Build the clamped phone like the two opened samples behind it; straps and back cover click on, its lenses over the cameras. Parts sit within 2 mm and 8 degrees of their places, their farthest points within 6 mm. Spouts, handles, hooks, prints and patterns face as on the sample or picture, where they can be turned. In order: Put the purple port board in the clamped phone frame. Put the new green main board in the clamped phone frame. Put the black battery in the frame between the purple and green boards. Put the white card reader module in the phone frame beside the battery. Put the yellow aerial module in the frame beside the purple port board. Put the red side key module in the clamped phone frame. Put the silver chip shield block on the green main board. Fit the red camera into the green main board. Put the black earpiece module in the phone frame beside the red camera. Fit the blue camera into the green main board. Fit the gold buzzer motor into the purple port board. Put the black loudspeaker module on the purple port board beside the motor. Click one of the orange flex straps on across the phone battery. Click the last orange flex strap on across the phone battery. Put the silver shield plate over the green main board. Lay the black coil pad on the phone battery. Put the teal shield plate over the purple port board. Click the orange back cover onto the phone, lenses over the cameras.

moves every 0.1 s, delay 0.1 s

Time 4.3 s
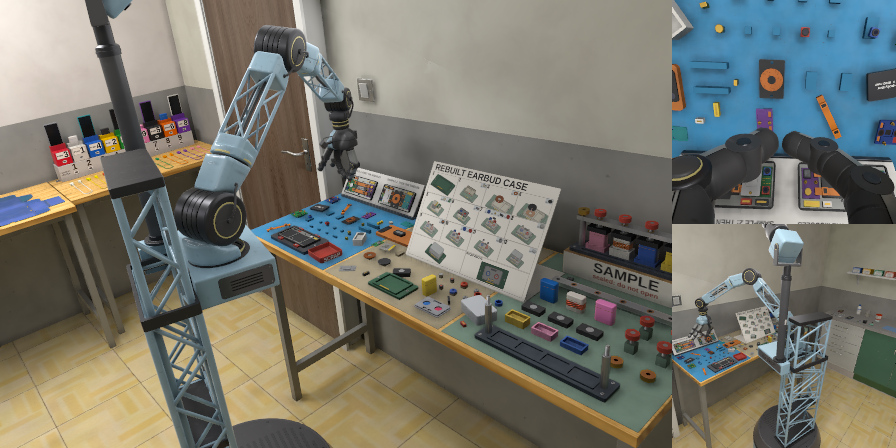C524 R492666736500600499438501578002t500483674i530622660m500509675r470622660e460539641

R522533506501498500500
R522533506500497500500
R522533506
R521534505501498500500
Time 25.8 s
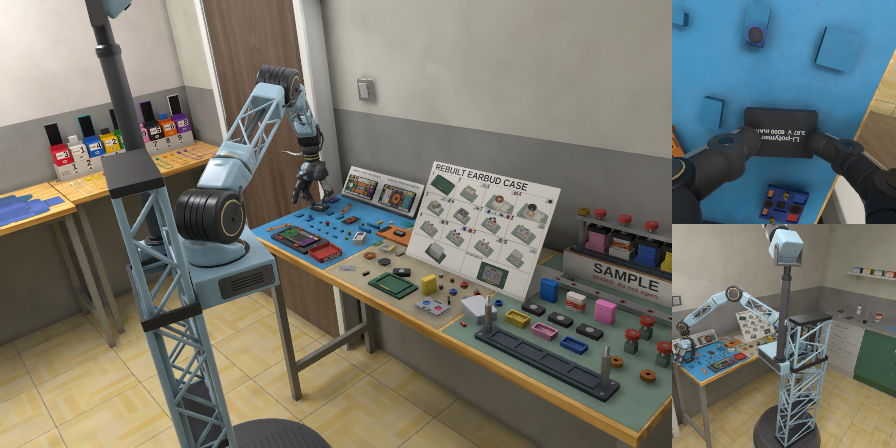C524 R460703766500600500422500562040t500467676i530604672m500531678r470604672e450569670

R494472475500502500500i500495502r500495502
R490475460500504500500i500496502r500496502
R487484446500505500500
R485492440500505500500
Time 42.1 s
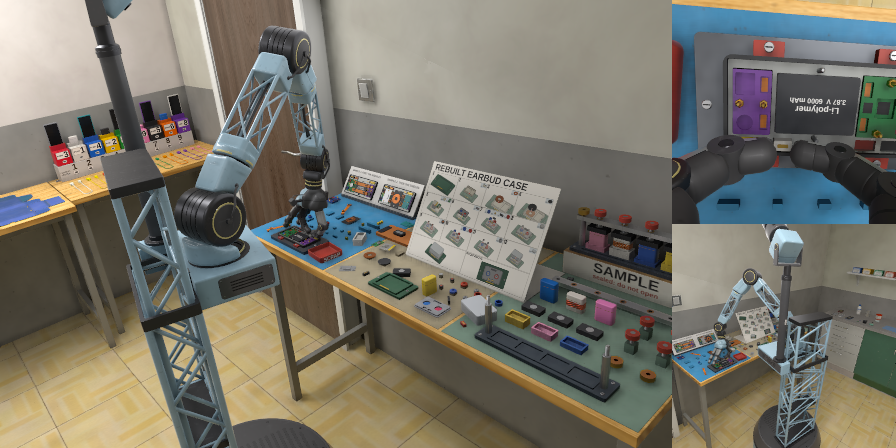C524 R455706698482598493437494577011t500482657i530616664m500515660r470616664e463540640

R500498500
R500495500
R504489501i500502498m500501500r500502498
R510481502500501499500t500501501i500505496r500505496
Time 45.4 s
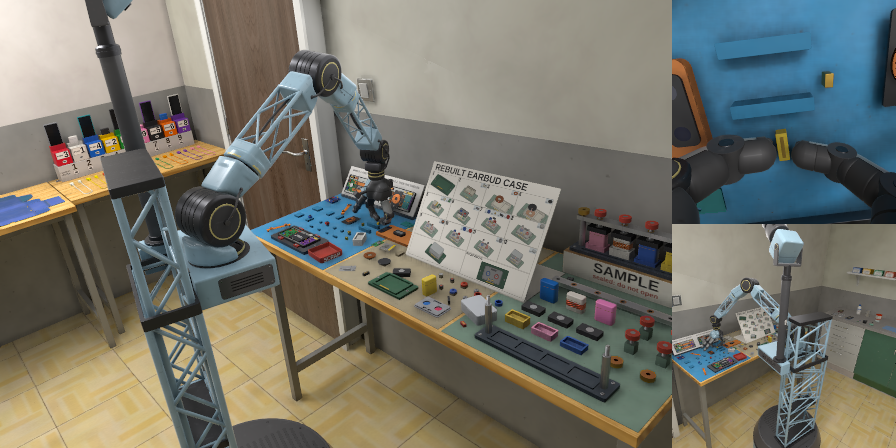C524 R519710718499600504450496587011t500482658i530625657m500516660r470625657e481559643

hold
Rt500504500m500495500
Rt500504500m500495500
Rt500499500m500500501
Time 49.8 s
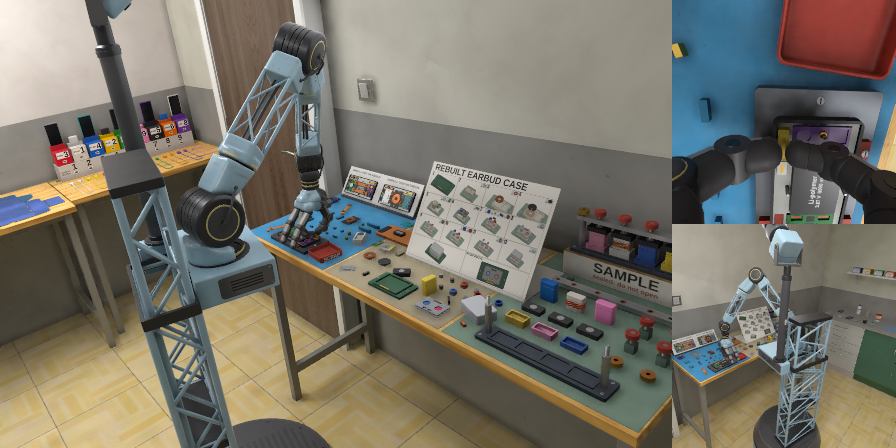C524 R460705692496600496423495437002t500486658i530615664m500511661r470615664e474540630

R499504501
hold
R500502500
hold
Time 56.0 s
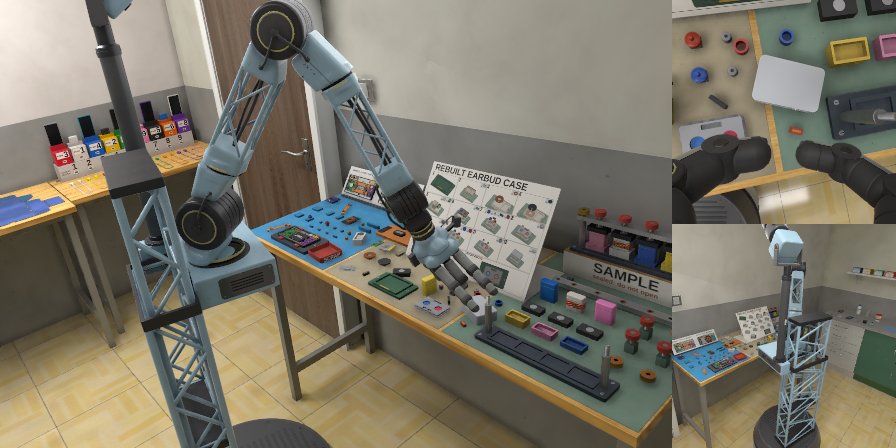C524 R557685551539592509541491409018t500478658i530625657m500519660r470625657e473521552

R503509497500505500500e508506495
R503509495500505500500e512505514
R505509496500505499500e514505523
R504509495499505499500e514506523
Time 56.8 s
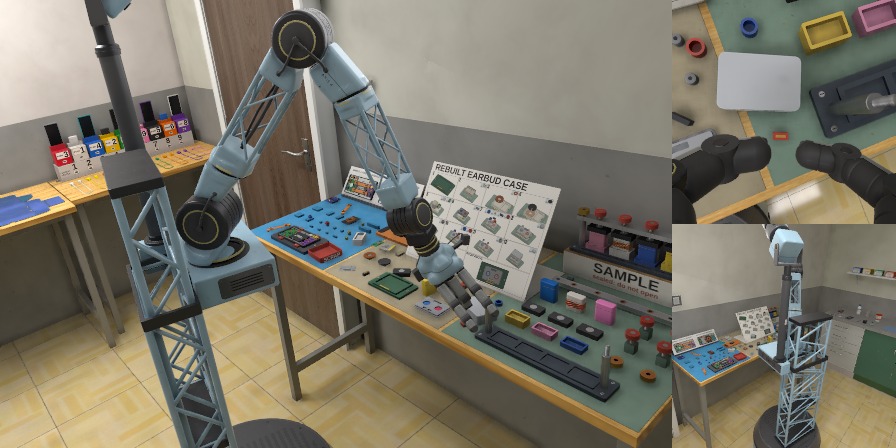C524 R559696547541591503527491404018t500478658i530625657m500519660r470625657e484528558

R500507499e508506512
Re503502505
hold
hold
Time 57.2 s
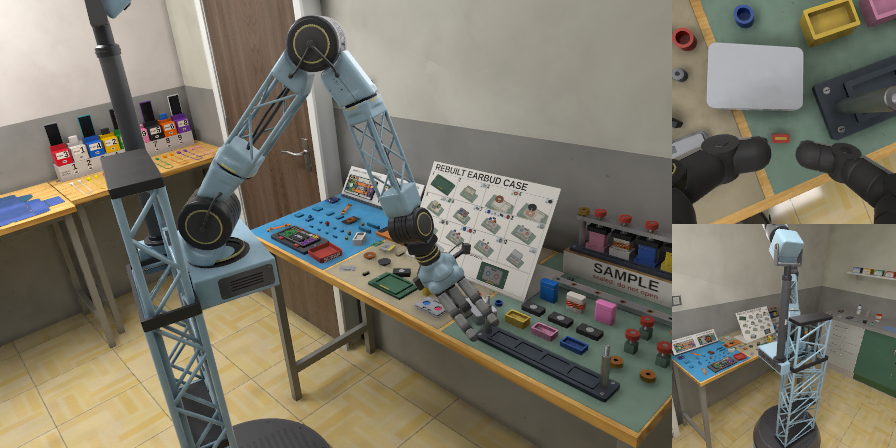C524 R560700546541591503527491404018t500478658i530625657m500519660r470625657e489531563

hold
hold
R501502500
R502507499
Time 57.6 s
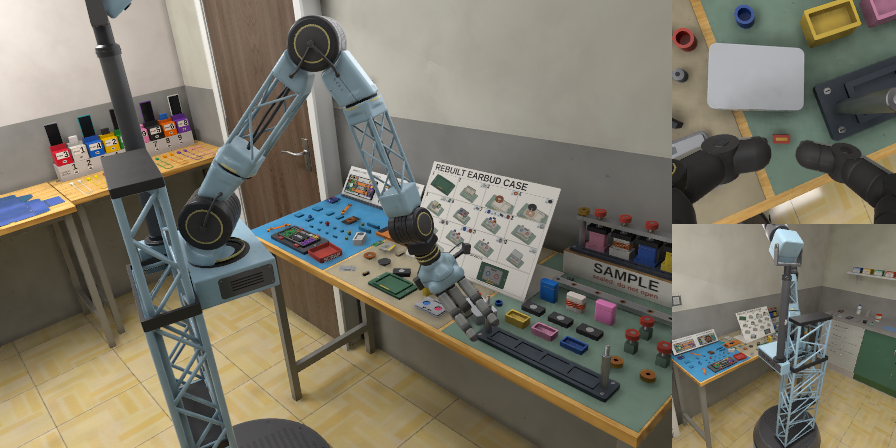C524 R560700546541591503527491404018t500478658i530625657m500519660r470625657e489531564

R502512499
R502512499500500499500e511510507
R500508501
R500504500
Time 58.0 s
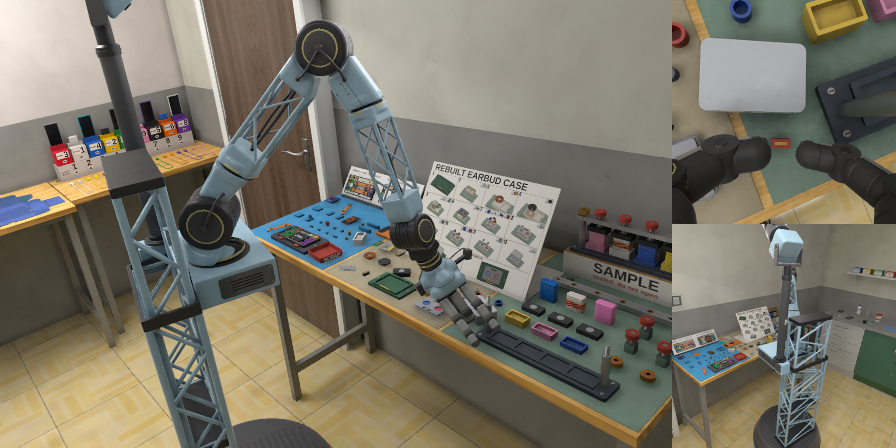C524 R561704546542591503527491404018t500478658i530625657m500519660r470625657e493534565

R500501500
hold
hold
R500503500
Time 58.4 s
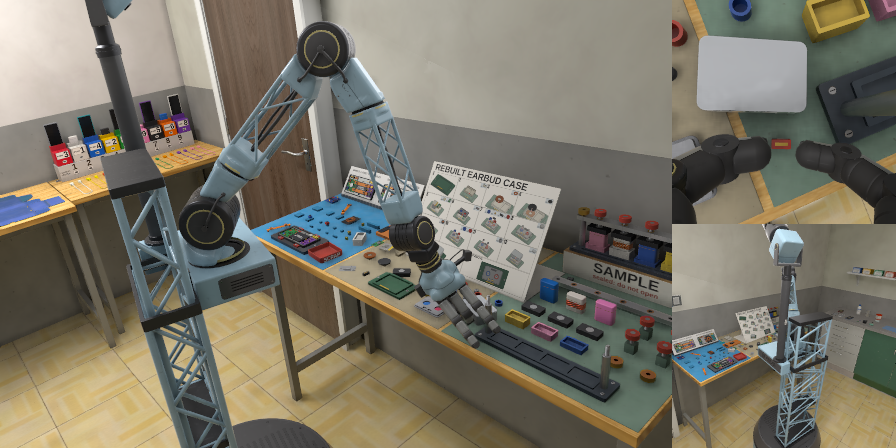C524 R560705546542591503527491404018t500478658i530625657m500519660r470625657e494535567

R500507500
R500510500
R500510500
R500507500
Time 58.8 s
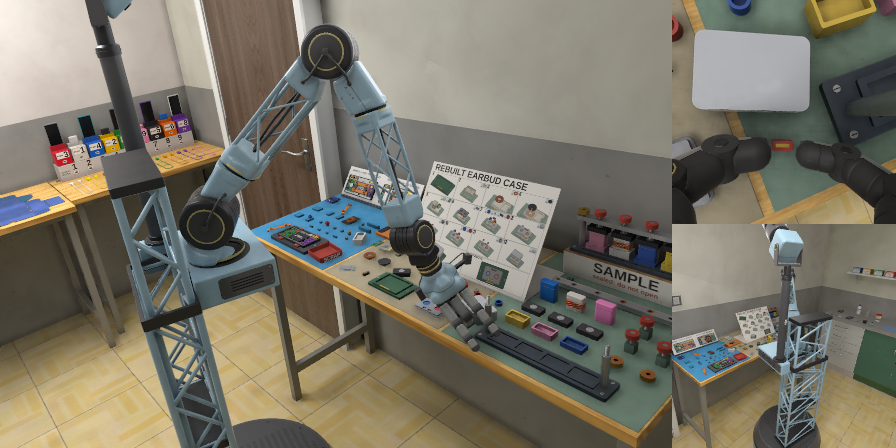C524 R560708546542591503527491404018t500478658i530625657m500519660r470625657e496537568

R500505500
R499503500
R499502500
hold
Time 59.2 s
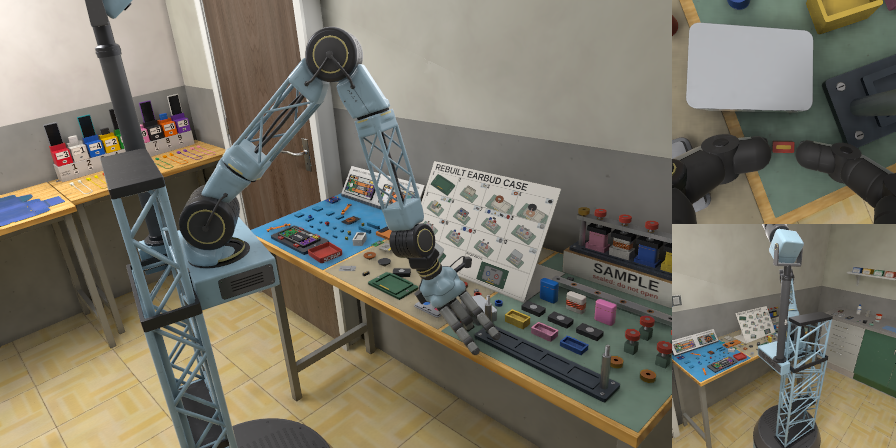C524 R560710546542591503527491404018t500478658i530625657m500519660r470625657e498539569

hold
Rt500502500m500498500
Rt500505500m500495500
Rt500505500m500495500
Rt500505500m500495500
Rt500504500m500495500
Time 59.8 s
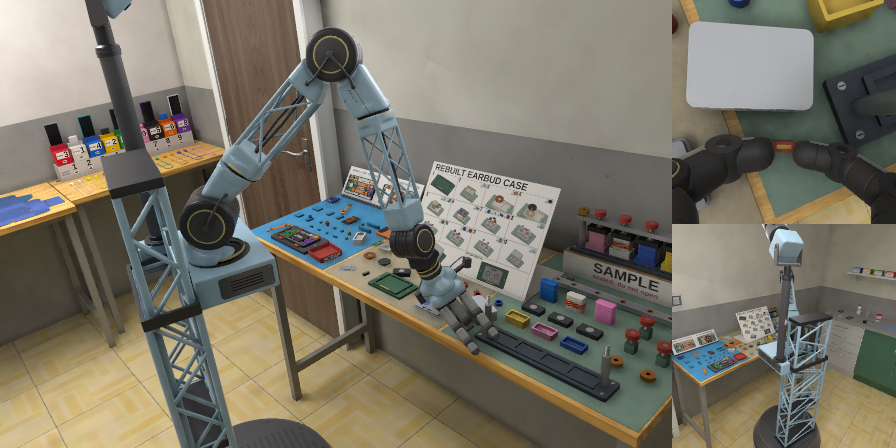C524 R560710546542591503527491404013t500480658i530625657m500517660r470625657e498539569

Rt500500499i500499500m500497498r500499500
Ri500497502r500497502
Ri500497503r500497503
Ri500495505r500495505
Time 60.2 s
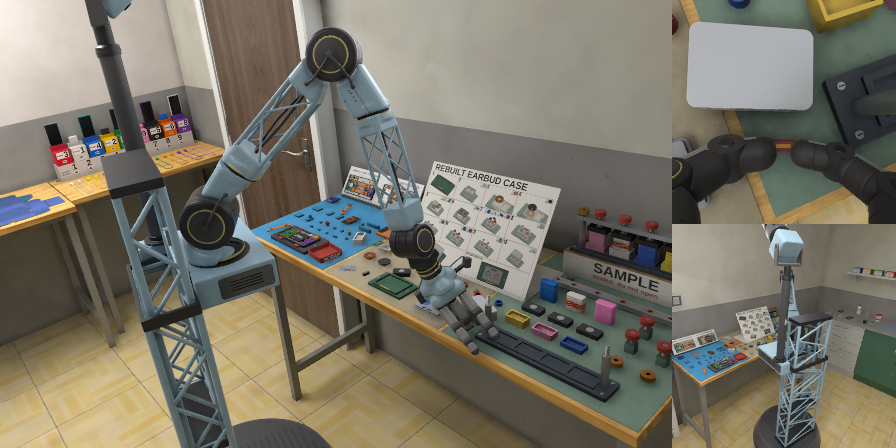C524 R560710546542591503527491404010t500481659i530623658m500515661r470623658e498539569

hold
hold
R500496500i500500499m500499499r500500499
R500491500
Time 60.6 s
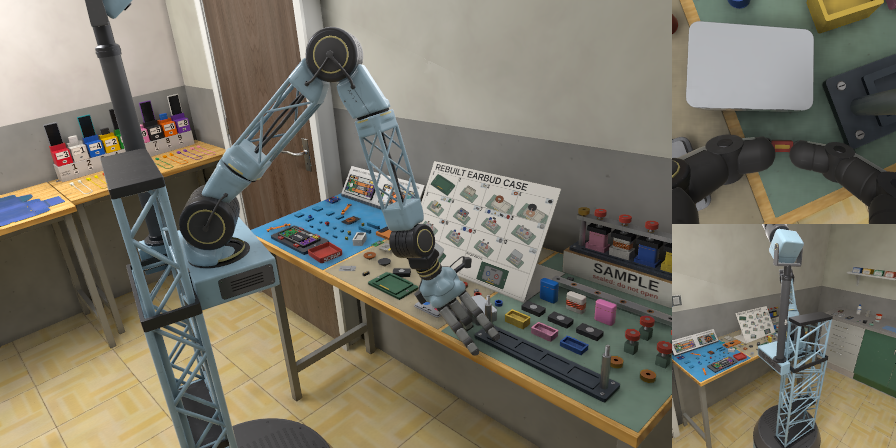C524 R560710546542591503527491404011t500481658i530618663m500515660r470618663e498539569

R500479500i500501499r500501499
R500469501t500502499i500497502m500498499r500497502
R500461500e464469470
R500461501500499501500e462471465
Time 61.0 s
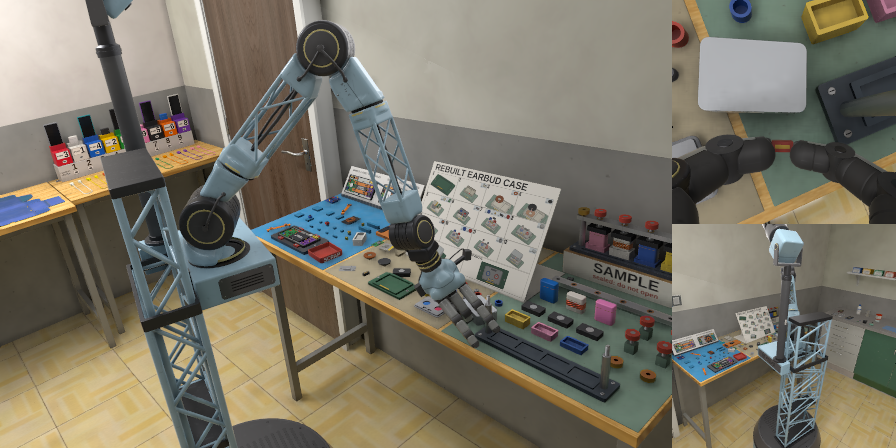C524 R560703546542591503526490404011t500481658i530619662m500515660r470619662e492533566

R500467500e467477469
R499476502500498500500e474485477
R497482503e480489481
R498483503501498500500e483490492
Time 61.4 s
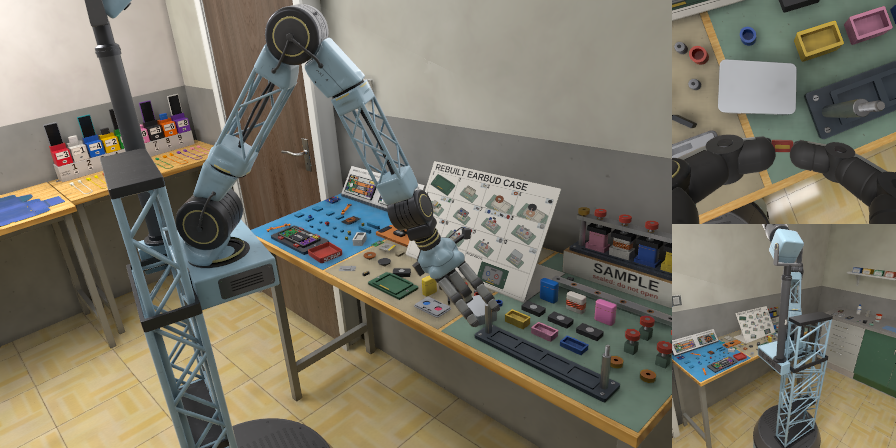C524 R560689547542591502528490404011t500481658i530615664m500515660r470615664e479524555

R495480507501495500500e483488507
R486474521501487501500e475483521
R475471535500479501500e468479523
R466479546500471501500e470483514
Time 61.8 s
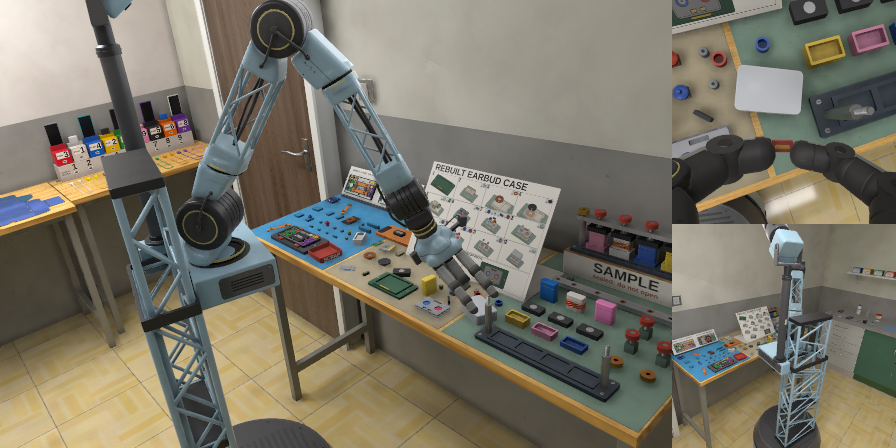C524 R558681550541591507535491407011t500481658i530615664m500515660r470615664e470519556

R463490553501466501500e477488507
R462497555502465501500
R461499556502465501500
R461500557501464501500
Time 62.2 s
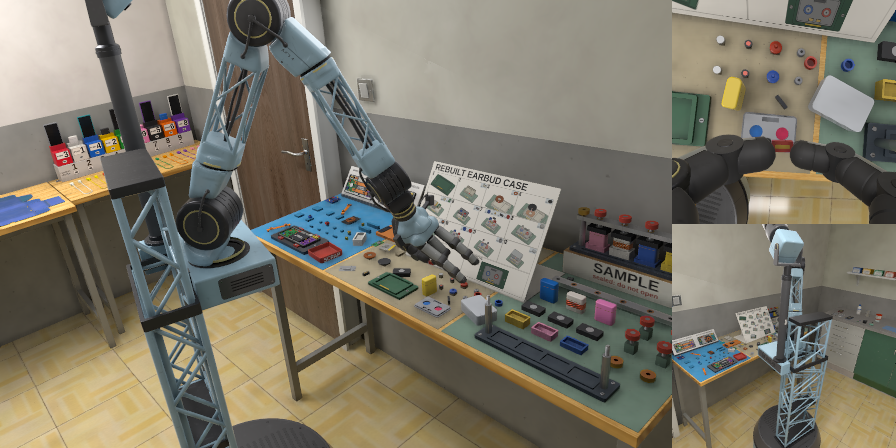C524 R545675567536591521567491426011t500481658i530615664m500515660r470615664e460513560

R461501558501464502500
R462501558501464502500
R461501557501464502500
R462500558501464502500
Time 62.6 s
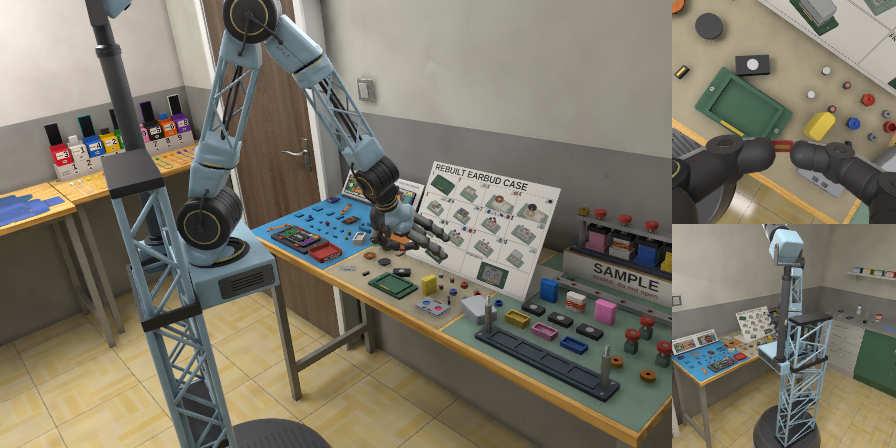C524 R527675593518591536595492471011t500481658i530615664m500515660r470615664e457511564

R462500558501464502500
R463500559501464502500
R462500559501464501500
R462500559500464501500
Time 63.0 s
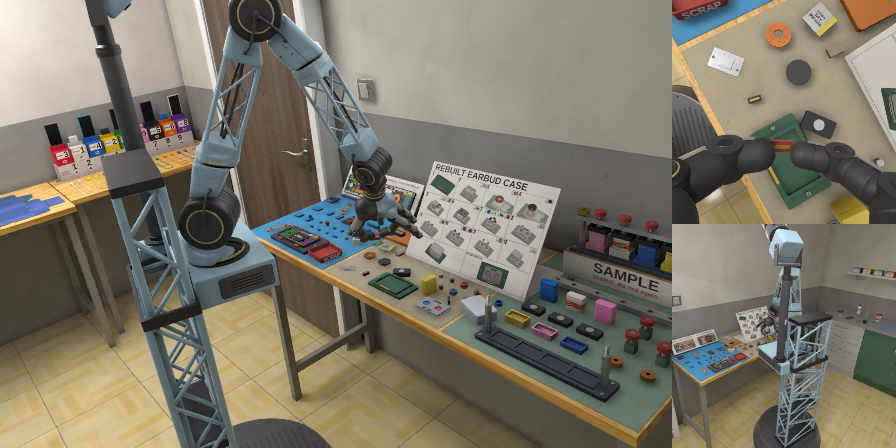C524 R513675613500592540599494514011t500481658i530615664m500515660r470615664e457512571

R461501559500464502500
R462501560500464502500
R462500559500465501500
R462499559500465501500
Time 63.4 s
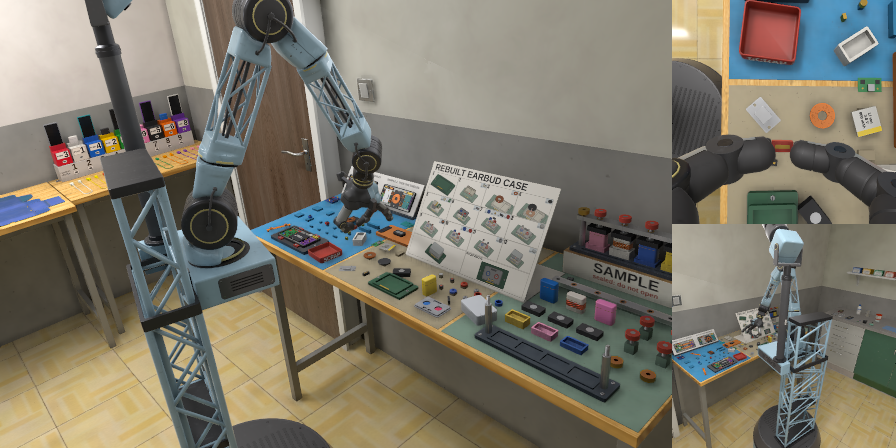C524 R497675636479592534580496560011t500481658i530615664m500515660r470615664e460514581

R462499559500465501500
R462501559500465501500
R461500560500465501500e506515544
R460500560500465501500
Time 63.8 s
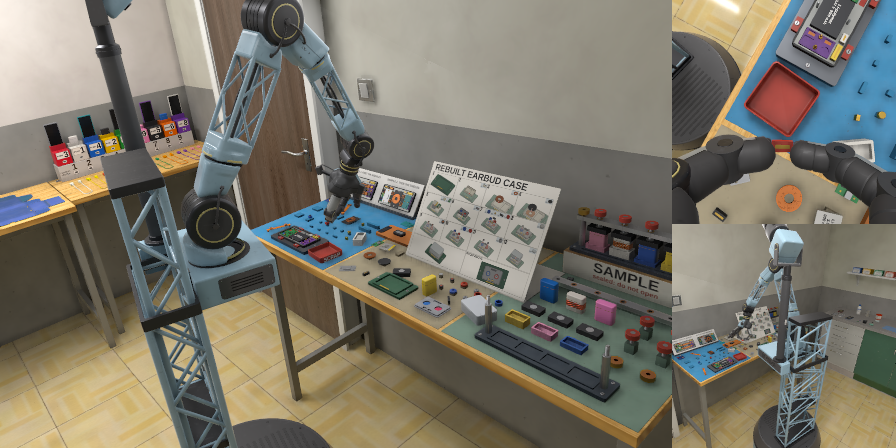C524 R481675659465592519542497591011t500481658i530615664m500515660r470615664e464518595

R461500560500466500500
R461500559500466500500
R460500559500466500500
R460502559500466500500
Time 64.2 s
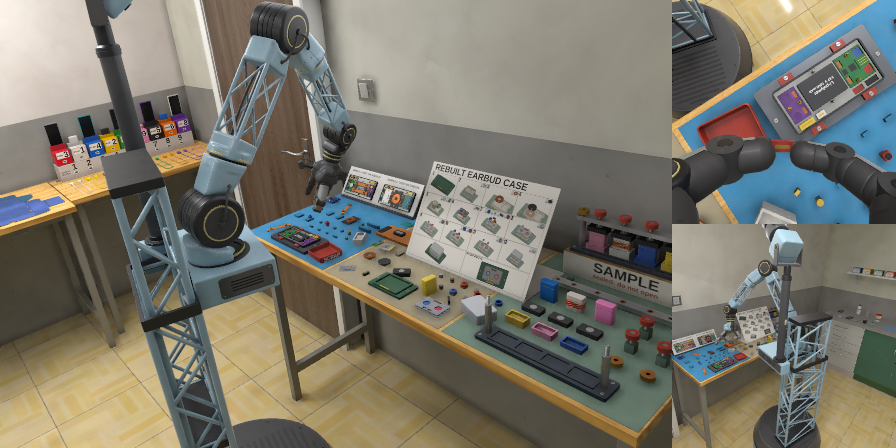C524 R463675685460592497488499599011t500481658i530615664m500515660r470615664e465525615

R462506555500468500500
R468515547500472500500
R476524535500479499500
R486531520500488499500
